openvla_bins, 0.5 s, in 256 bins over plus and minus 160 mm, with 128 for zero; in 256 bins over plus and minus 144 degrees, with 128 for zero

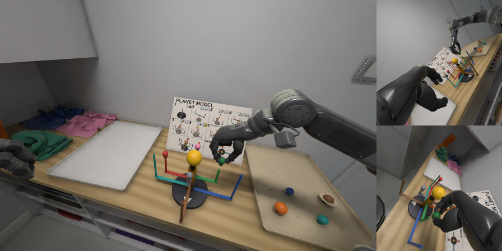R 110 105 400, -7 84 53, -92 -27 30, 12, tips 15 33 124, 24 60 125, 5 61 125, -10 43 56, -22 42 51. L -280 89 188, 24 62 74, -68 66 -33, 42, tips 15 -18 124, 24 -75 125, 6 -75 125, -10 -40 66, -22 -39 59. Base. Head -23 23. Camera 1273, 7 -84 -53

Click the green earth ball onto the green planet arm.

127 144 133 128 128 128 0 128 128 128 128 128 128 128 128 128 128 128 128 128 128 128 128 128 128 128 128 128 112 128 128 128 128 128 128 128 128 128 128 128 128 128 128 128 128 128 128 128 128
